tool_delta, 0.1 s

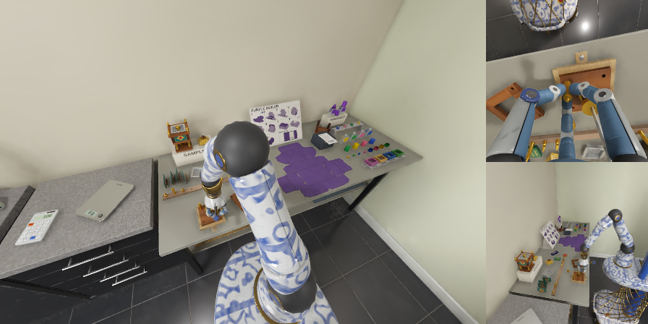R -115 693 371, 1 100 -2, -94 1 34, 7, tips 0 -11 146, 11 6 146, -10 6 146. Base. Camera 759, 0 70 71, 100 0 0

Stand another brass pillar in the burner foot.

R500500505500500500493t500512494i485492491m514491491
